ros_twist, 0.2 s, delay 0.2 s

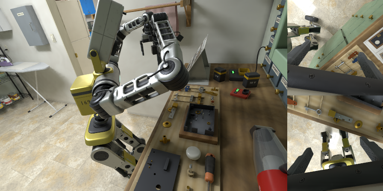R 336 -63 265, 0 0 -100, 0 -100 0, 110. L 345 257 262, 0 0 -100, 100 0 0, 110. Base. Camera 179 -733 539, 5 85 -52, 98 -15 -14

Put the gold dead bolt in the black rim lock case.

right_twist: {linear: {x: -0.002, y: -0.002, z: 0.000}, angular: {x: 0.00, y: 0.00, z: 0.00}}
right_gripper: {position: 0.110}
left_twist: {linear: {x: 0.004, y: -0.003, z: 0.000}, angular: {x: 0.00, y: 0.00, z: 0.00}}
left_gripper: {position: 0.110}
cmd_vel: {linear: {x: 0.002, y: 0.000}, angular: {z: -0.40}}
